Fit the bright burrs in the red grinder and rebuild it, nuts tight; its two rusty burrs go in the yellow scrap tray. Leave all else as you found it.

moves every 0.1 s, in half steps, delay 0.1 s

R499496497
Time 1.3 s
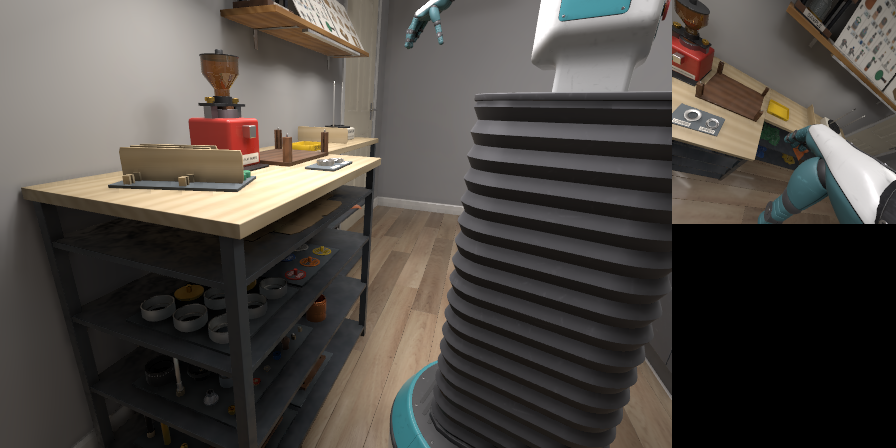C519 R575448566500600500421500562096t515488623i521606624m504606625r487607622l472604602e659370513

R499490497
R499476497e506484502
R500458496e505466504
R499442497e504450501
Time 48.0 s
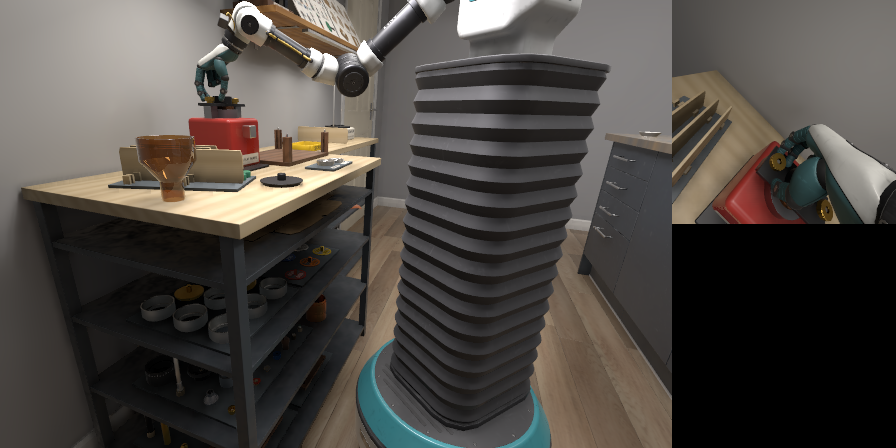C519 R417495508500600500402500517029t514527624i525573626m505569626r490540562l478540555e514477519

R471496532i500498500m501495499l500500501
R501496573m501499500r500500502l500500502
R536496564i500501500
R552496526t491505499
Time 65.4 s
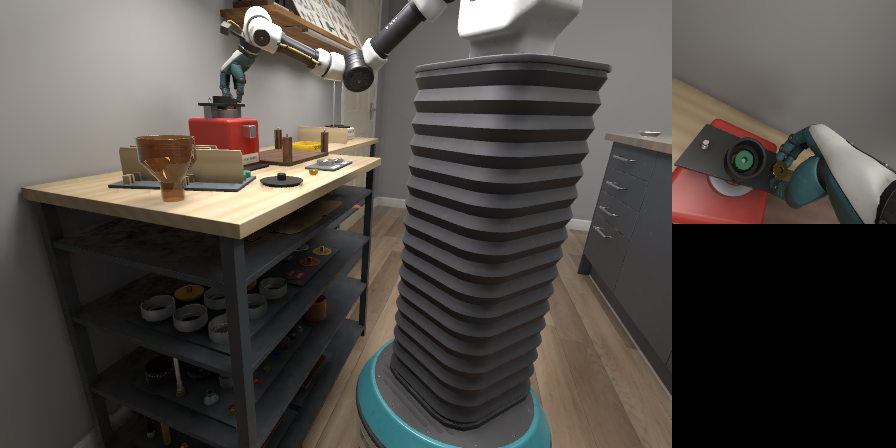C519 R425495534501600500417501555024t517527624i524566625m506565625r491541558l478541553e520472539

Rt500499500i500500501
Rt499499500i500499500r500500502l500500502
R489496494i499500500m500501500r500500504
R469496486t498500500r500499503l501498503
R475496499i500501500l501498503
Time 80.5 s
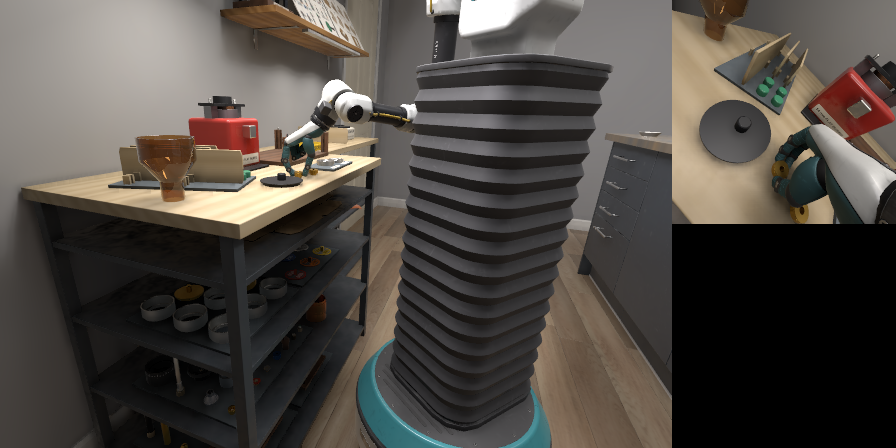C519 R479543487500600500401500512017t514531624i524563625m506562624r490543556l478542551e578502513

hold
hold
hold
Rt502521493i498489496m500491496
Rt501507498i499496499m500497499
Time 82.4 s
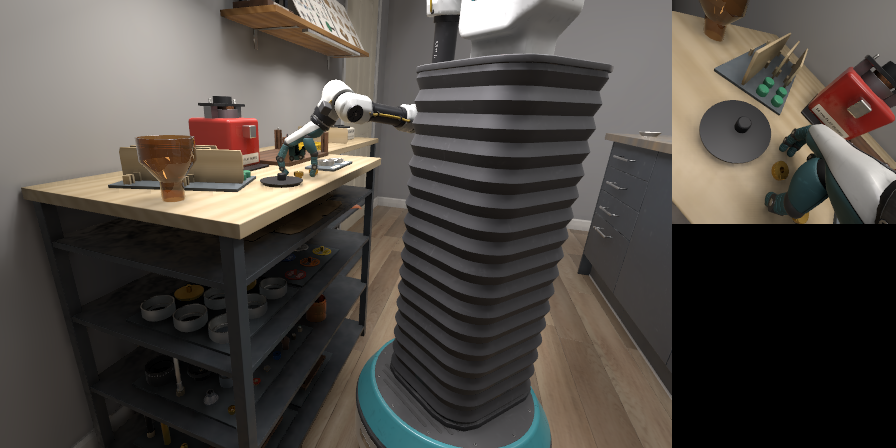C519 R479543487500600500401500512060t515509624i524584625m506585625r490541565l479540558e578502513

R493454502r500499501
R474428512500502500500
R457412525500506500500
R441408534500508500500
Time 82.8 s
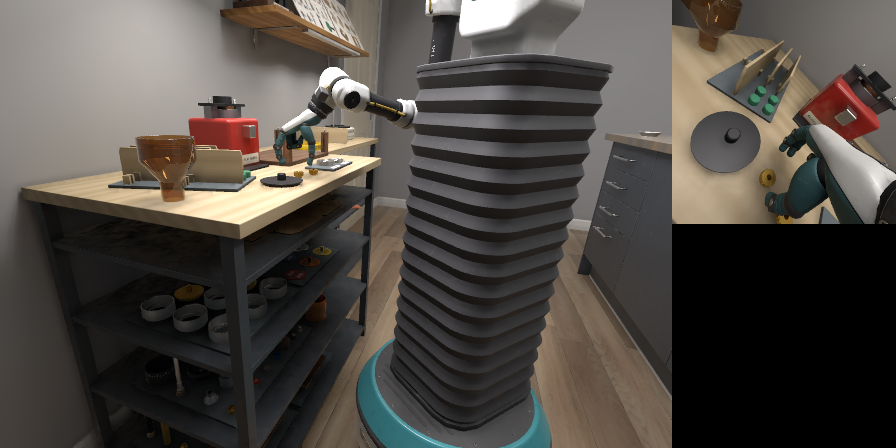C519 R476533489500600500401500513060t515509624i524584625m506585625r490540566l478539559e575502515

R432412539500508500500
R425416541500508500500
R425418543500510500500
R425418543500510500500
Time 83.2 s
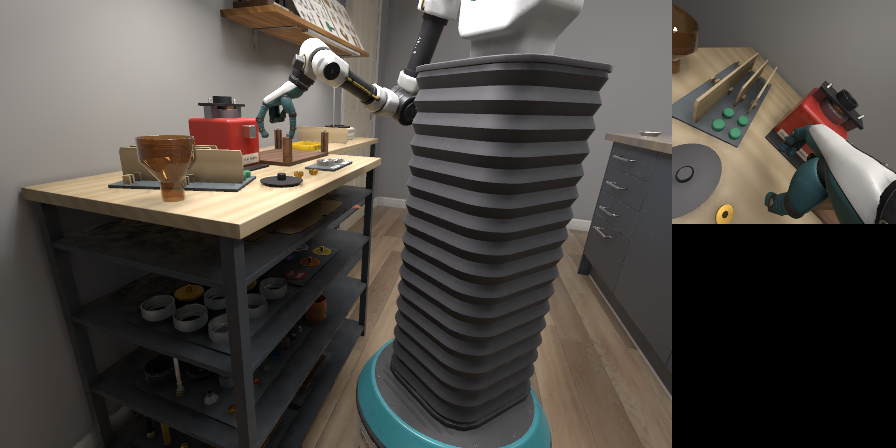C519 R462516497500600500402500518060t515509624i524584625m506585625r490540566l478539559e555497527

R425418543502510501500
R425420543502510501500
R425420543500510500500
R424420544500510500500
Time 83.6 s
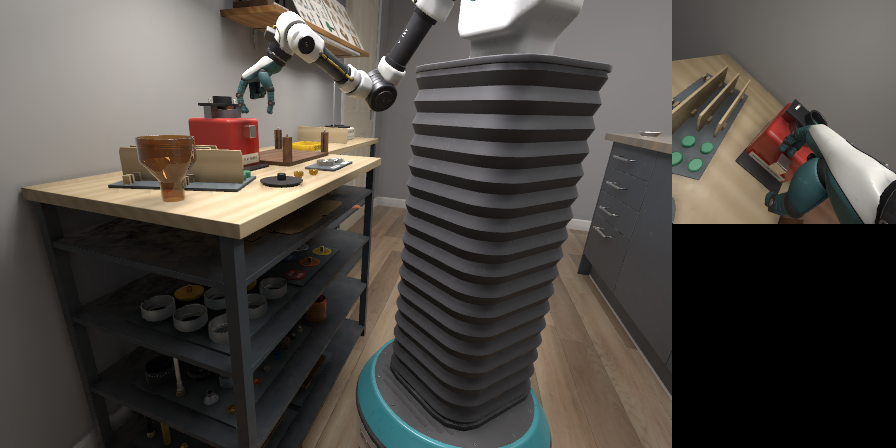C519 R447500506500600500403500526060t515509624i524584625m506585625r490540566l478539559e536487535

R424420544500510500500
R424426544500510500500
R421434546501510503500
R427460541501510503500
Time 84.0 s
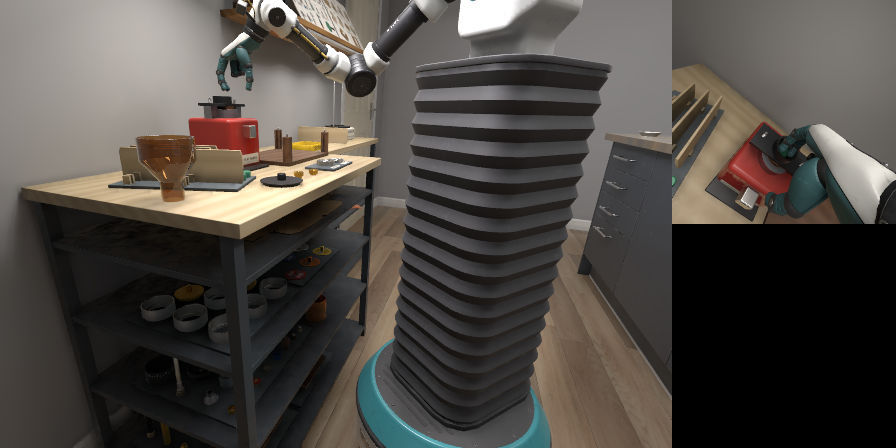C519 R431486515501600499405501532060t515509624i524584625m506585625r490540566l478539559e521476535

R440490535501508503500
R463522520
R484540509502502501500
R499532502
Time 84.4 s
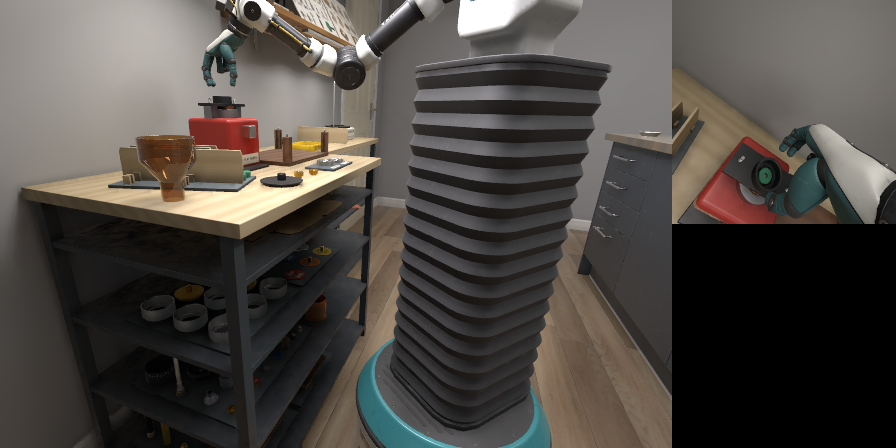C519 R419485521500600499407500536060t515509624i524584625m506585625r490540566l478539559e513472530

hold
hold
hold
hold
hold
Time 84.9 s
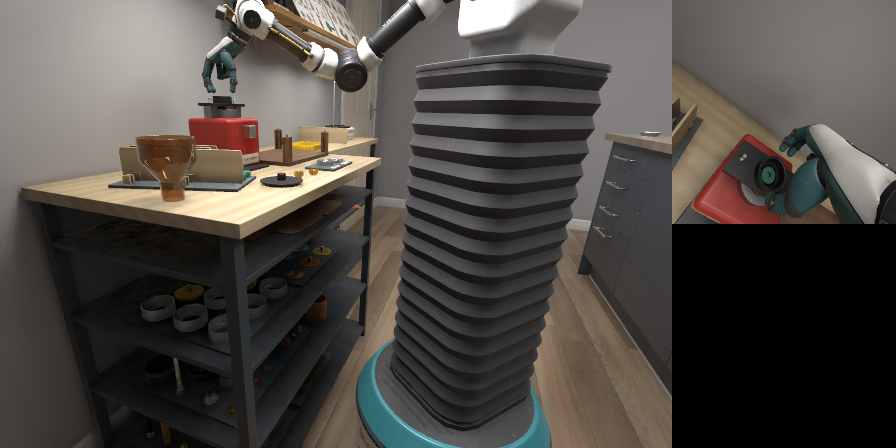C519 R419489521500600500407500537060t515509624i524584625m506585625r490540566l478539559e514473529

R501514496
R501530496
R501536496
R501524498
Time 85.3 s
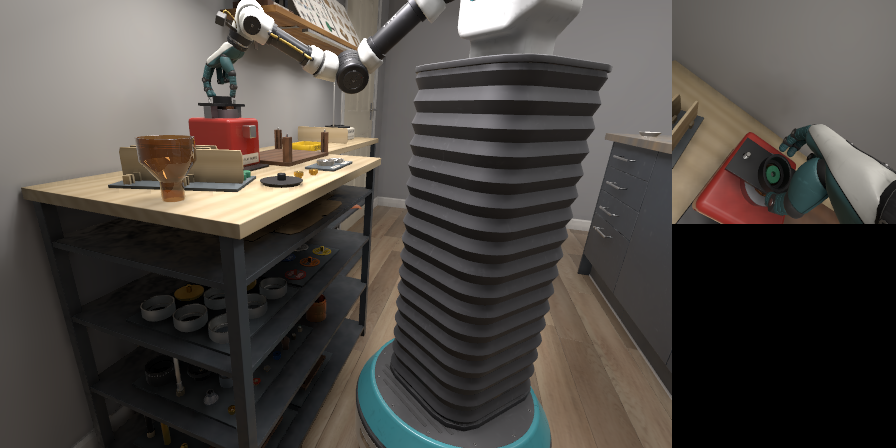C519 R419493521500600500407500537060t515509624i524584625m506585625r490540566l478539559e515475528

R503510499
hold
hold
hold
